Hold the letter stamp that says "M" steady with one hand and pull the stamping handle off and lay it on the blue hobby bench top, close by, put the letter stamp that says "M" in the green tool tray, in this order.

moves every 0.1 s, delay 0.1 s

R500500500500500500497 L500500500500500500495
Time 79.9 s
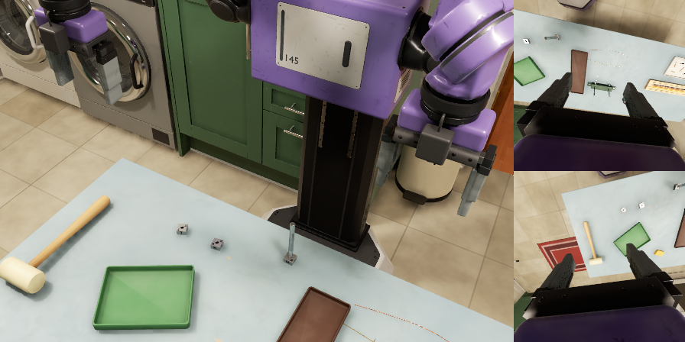C543 R433607421500600500586500449094e465551499 L552609366500600500586500449094e582546444

R505503499499497500500 L498503502499503502500
R512509497496494499496 L494507504498508506495
R521516494493489498500 L489512507498513510500
R528521493491485498496 L487515510497516513494e505496511
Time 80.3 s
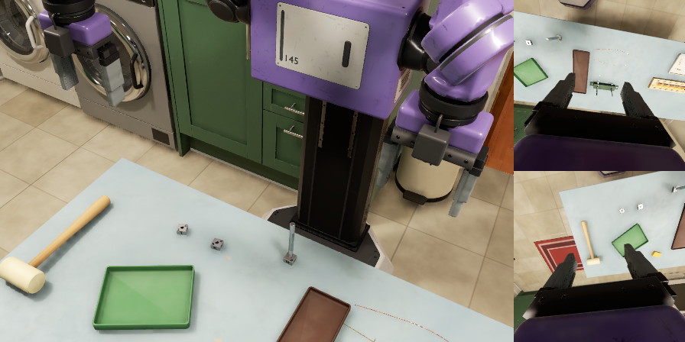C543 R436609420501600496589498455087e465550501 L550611367495600499582504443084e585545445

R533524491490482497500 L485516511497518514500e486497518
R534525491489481497496 L485516511496518515494e474498521
R534527491489481497500 L484515510496518515500e475500517
R535526491488480497496 L484516510496518515494e482501512
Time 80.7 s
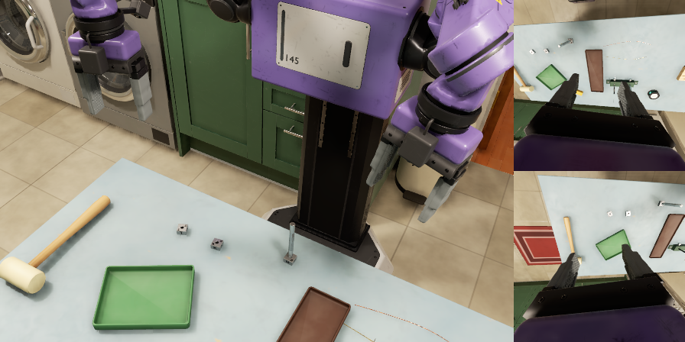C543 R447618417506599485596491475079e464549505 L545617371478597498567514427072e579544450

R537526490488480497500 L485516511496519515500e490501507
R537526490488481497496 L486516511496519515495e497500502
R536526491489481497500 L486516512496519515500e505499498
R536526491489481497496 L485516512496518515494e511499494
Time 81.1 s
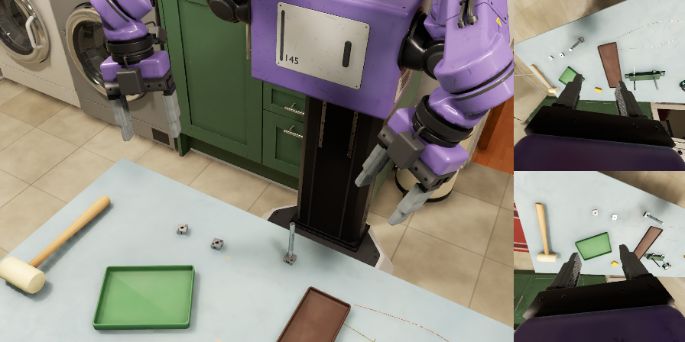C543 R459627413513596474599486499071e461549507 L540622374461592501546520414061e577544452

R536526491489480497500 L485516512496518515500
R536526491488481497495 L485515512496519514494
R536526492489481497500 L486515512496519514500
R536525492489481496496 L486515513496519515494
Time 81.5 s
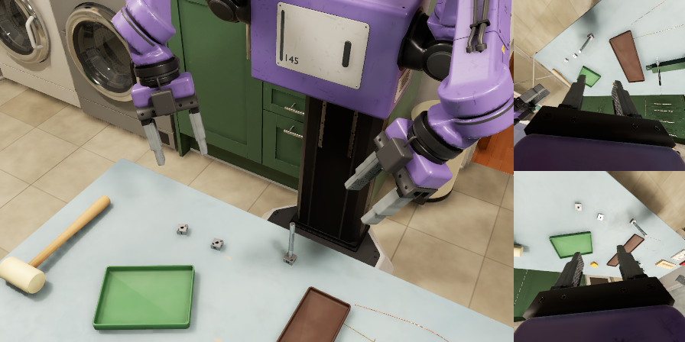C543 R471636410523591466596485524062e456552506 L535628378447584507523522405049e583544447

R537525492489480496500 L486515513497518515500
R536525492488480497496 L486515513497518515494
R537526492488481497500 L486515513496518515500e519509475
R536526492488481497496 L486515513496519515495
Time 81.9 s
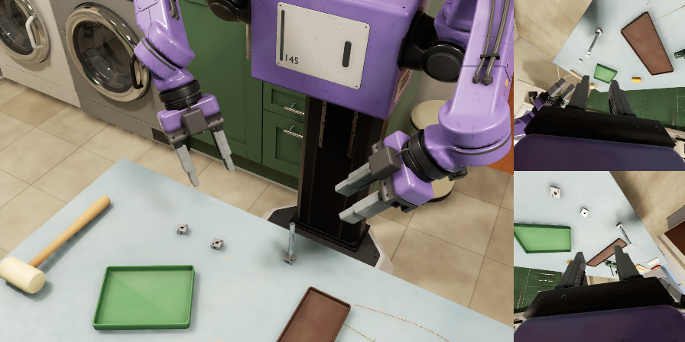C543 R484644407534586461587486547054e449558501 L531633383435574517498520402037e592546439

R536526493489481496500 L487515514496519515500
R536526493489481496497 L487515514496518514495
R535527493489481497500 L487517513497518514500
R533530493489481497500 L488520513497518515500
